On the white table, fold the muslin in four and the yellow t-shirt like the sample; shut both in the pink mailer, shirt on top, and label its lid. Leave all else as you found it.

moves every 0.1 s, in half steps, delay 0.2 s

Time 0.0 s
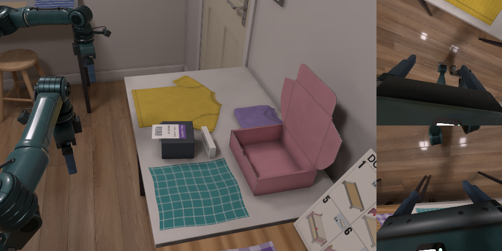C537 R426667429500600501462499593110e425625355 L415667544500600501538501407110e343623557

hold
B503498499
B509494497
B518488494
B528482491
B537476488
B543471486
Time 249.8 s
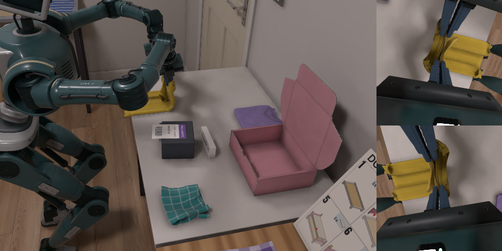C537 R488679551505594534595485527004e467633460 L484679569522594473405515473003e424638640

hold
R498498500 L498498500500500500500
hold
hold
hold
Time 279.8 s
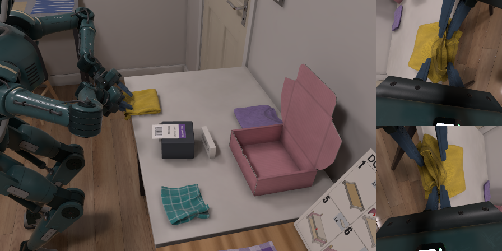C537 R451703540560564548566426515007e437646445 L447705557574562475434573485043e389653641

L504496501500500500493
L504496501
L504496501500500500497
hold
L502498502
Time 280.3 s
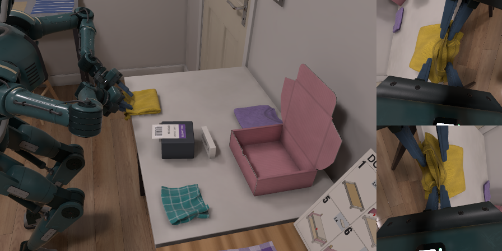C537 R451703540560564548566426515007e437646445 L448704557575561474434574485033e389653641

hold
L502500500500500500497
hold
L502498500500500500497
hold
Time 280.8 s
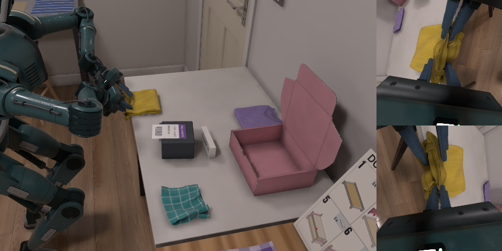C537 R451703540560564548566426515007e437646445 L448703557575561474434574485031e389652641

L502500500500500500490
L502502500500500500490
L500500500500500500497
hold
L500502500500500500497
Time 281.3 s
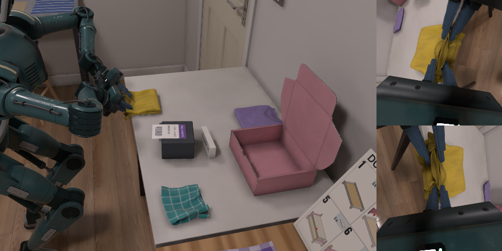C537 R451703540560564548566426515007e437646445 L448703557574561474434574485018e389652641

hold
L500502500500500500493
L498502502500500500493
L498502502
hold
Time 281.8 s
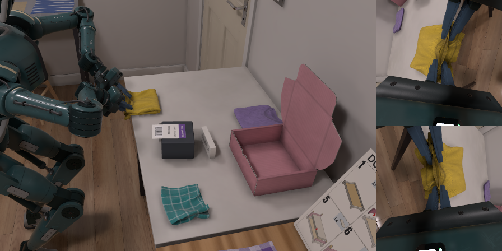C537 R451703540560564548566426515007e437646445 L448703557575561474434574485008e388652642

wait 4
L502500500
L504500501500498500505
L504498503
L504498503500500500511
L504498503500500500500
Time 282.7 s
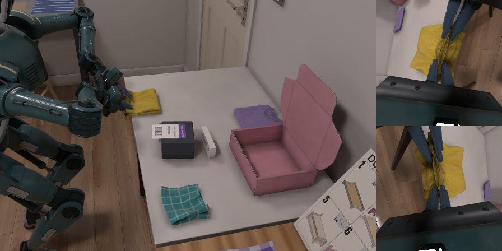C537 R451703540560564548566426515007e437646445 L448703557575561474434574484013e388652642

L502500502500498500505
L501500504
L497500506502498500504
L492500509504496501500
L490502511504496501500
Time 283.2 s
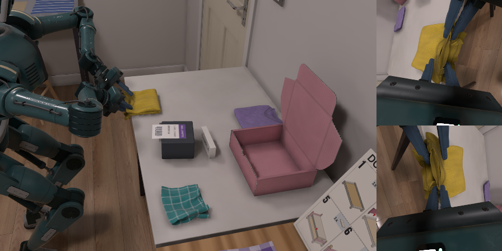C537 R451703540560564548566426515007e437646445 L448703558575561475434574484030e388652642

L486502510504496501500
L484502510504496503504
L483502507504496503500
L479504503
L478504500502498500500
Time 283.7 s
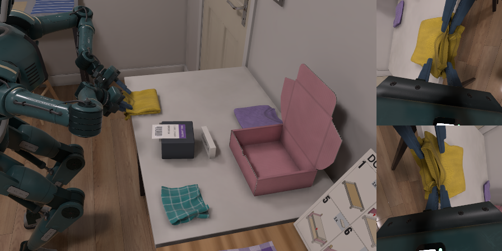C537 R451703540560564548566426515007e437646445 L444703561575563480434573484034e387652643

L478504500504496501504e507498495
R502498500 L478500496
R502496500 L479496494502498500500
R502492500498502502500 L481494495
R502490500 L485492495502498502503
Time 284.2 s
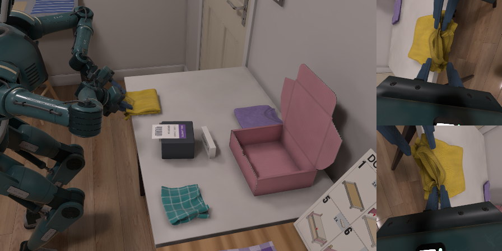C537 R451703540560564548566426515006e437646445 L439703560575564483434574484038e388652642

R504488501500500502495 L490490496
R504488501499500504500 L496486497500500502500
R504488501 L500486498
R502490502500500502500 L502486500500500502500
R502492500500500502500 L502486498
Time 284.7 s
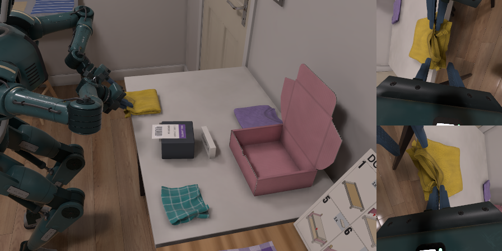C537 R452700540559566547568428515004e437644445 L436701560574565484433573484041e389651641

R502492500 L500486498
L500492498
hold
hold
hold
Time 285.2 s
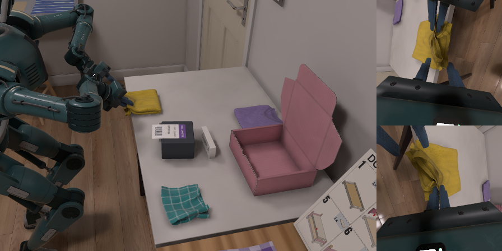C537 R452698540558566547569429516004e437642444 L436698559574566484433572484041e389649641

L502506498
L505512497498502500500
L505518497
L507518497498502498500
L511514498496504497500
L514508498
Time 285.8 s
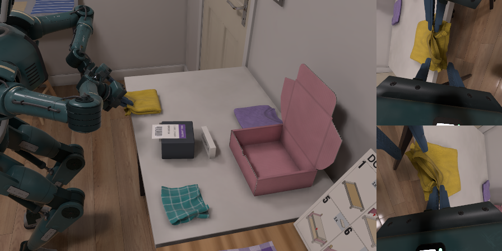C537 R452698540558566547568429516004e437642444 L438701559574565483433572484041e389651641

L516502501
L518500501
L520498503
L520498503
L519498505e502488498
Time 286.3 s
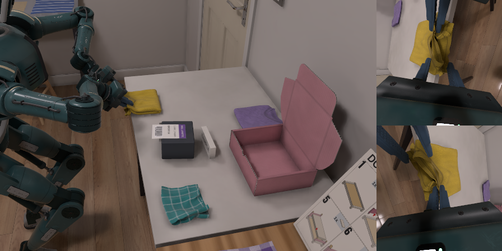C537 R452698540558566547568429516004e437642444 L441702559574564481433573484041e389652641

L516498503500500500497
L510498502
L506500501500500500496
hold
L502498502
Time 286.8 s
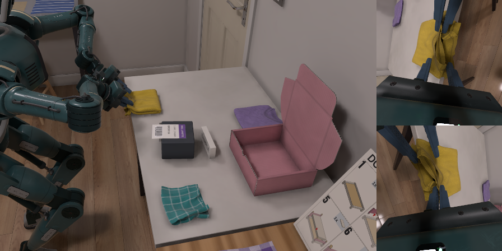C537 R452698540558566547568429516004e437642444 L446702559574564481433573484034e389650641

L502498502500500500496
hold
L502500500
L502500500500500500496
hold
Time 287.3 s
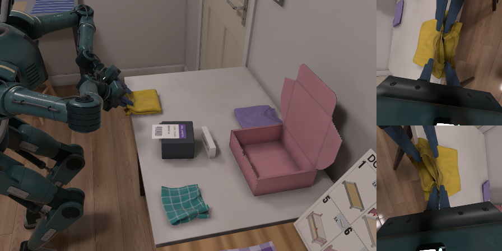C537 R452698540558566547568429516004e437642444 L446701560574564481433573484030e389650641

L500498500
L500498500500500500492
hold
hold
hold
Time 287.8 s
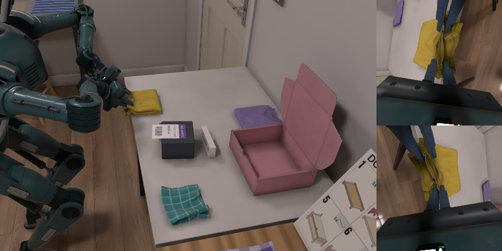C537 R452698540558566547568429516004e437642444 L446701560574564481433573484018e389650641

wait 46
L500500500500500500491
L498498500
L498498500500500500493
L498498500
L498498500
hold
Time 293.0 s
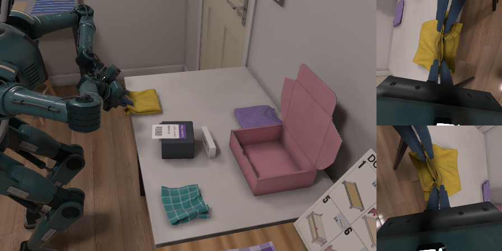C537 R452698540558566547568429516004e437642444 L446701560574564481433573484007e389649641

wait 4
L500498500
L500494500
L502490500
R500500500500500502514 L502488502
L502490502
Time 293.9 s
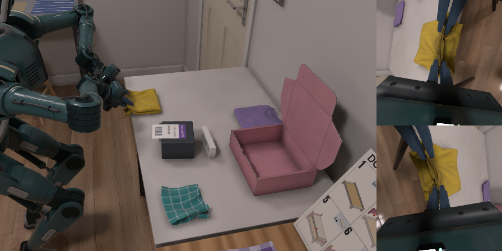C537 R452698540558566547568429516004e437642444 L446700560574564481433573484007e389649641

R498498500 L502490502
R496496497 L502490502
R496496497 L502492500
R496496499e500492500 L502496500
R496496499e500492500
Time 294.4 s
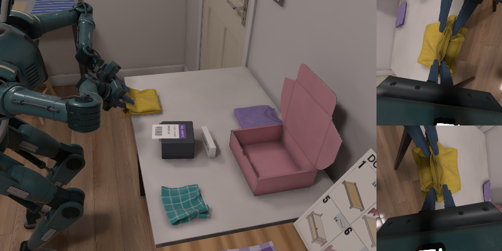C537 R452698540558567547569429516018e437641444 L446697560574564481433573484007e388647642

Re500496498
R498496498
R499496496
R499496496
R500496498
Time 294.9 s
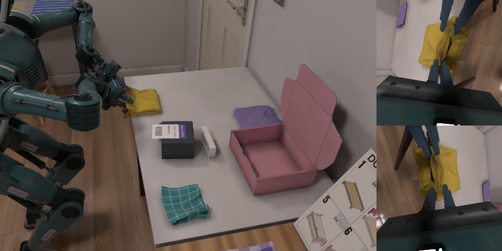C537 R451697539558567547569429516018e436640444 L447697560574564481433573484007e388647642

hold
hold
hold
hold
hold
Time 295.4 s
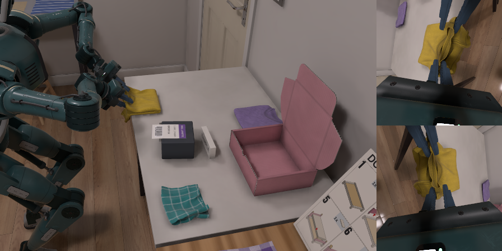C537 R451696539558567547569429516018e436640443 L447697560574564481433573484007e388647642

hold
hold
hold
hold
hold
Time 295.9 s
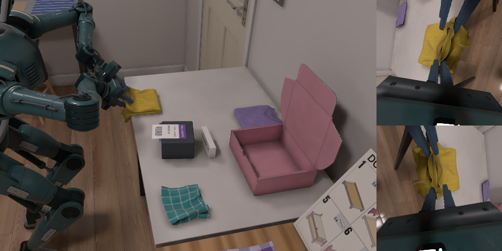C537 R451696539558567547569429516018e436640443 L447697560574564481433573484007e388647642

hold
R500502502500500500495
R500502502500500500491
R502502500
R502502500500500500497
R502502502
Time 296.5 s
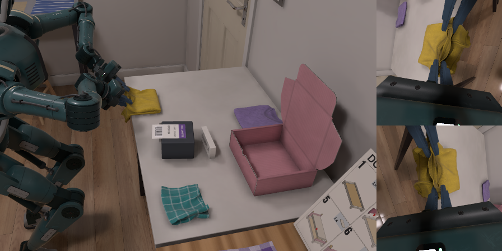C537 R451697540558567547569429516009e436640444 L447697560574564481433573484007e388647642

R500502502
R500502502
hold
R502502500
hold
hold
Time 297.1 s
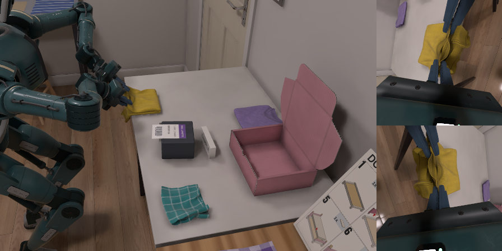C537 R451697540558567547569429516003e437641444 L447697560574564481433573484007e388647642

L498500500500500500513
hold
L496498499
L496496499
L496496499
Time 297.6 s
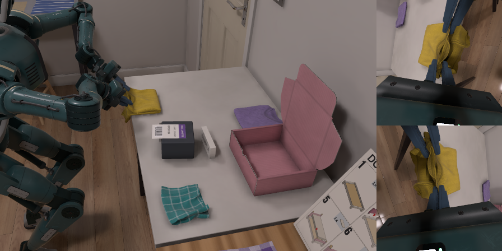C537 R452697540558567547569429516003e437641444 L446697560574564481433573484018e388647642

L496496501
hold
L498496502
L498496502
L498494502
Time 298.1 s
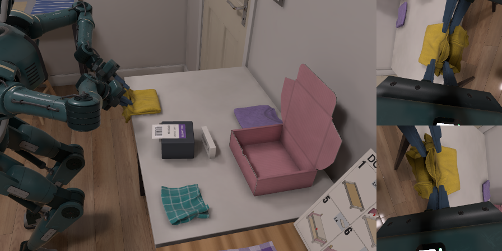C537 R452697540558567547569429516003e437641444 L445696560574564481433573484020e388646642

L498494502
hold
hold
hold
hold
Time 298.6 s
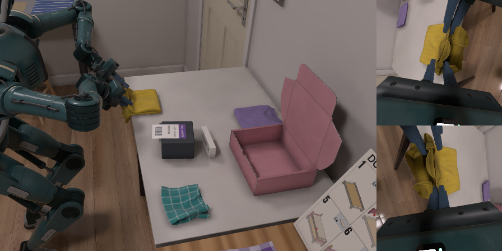C537 R452697540558567547569429516003e437641444 L445695561574564481433573484020e387646643

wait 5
R500498500 L500498500
R502494502500500502500 L500494500500500502500
R504490503497500504500 L502492500499500504500
R506488501497498504500 L504490501499500504500
R506486501499498506500 L504490501499500506500
R506486501499500506500 L502490500497500506500
R504486503499500506500 L502490500497500504500
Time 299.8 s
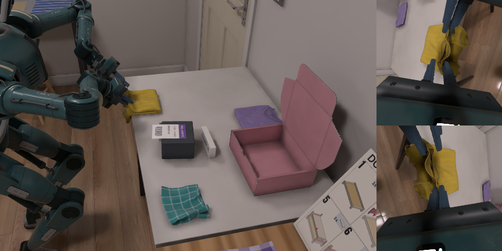C537 R452695540555569546571432517003e436638444 L445693561572567481431570484020e387644643

R504488503499500504500 L502490502499500504500
R504492501499500504500 L502492500499500504500
R504494499499500504500 L502494500499500504500
L502498500
R502498500
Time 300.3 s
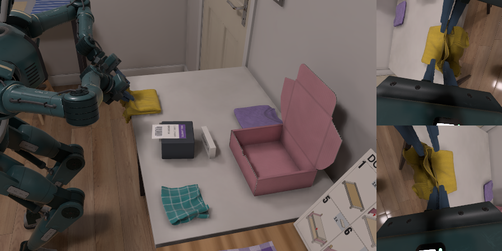C537 R453692541552572546574435518003e436636443 L446691561570569480428568483020e387642643

hold
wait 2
L502502500500500500509
L506502499500500500513
L508504499
L509504497
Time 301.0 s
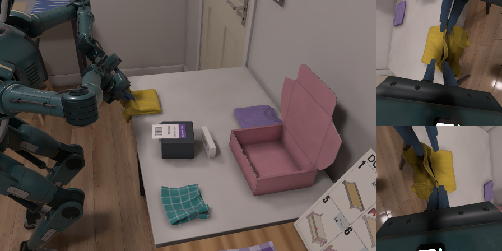C537 R454692541552572546574435518003e436635443 L446690561569569480428567483023e387641643

L511506498
L511508498
L509510497
L507510497
L504510499
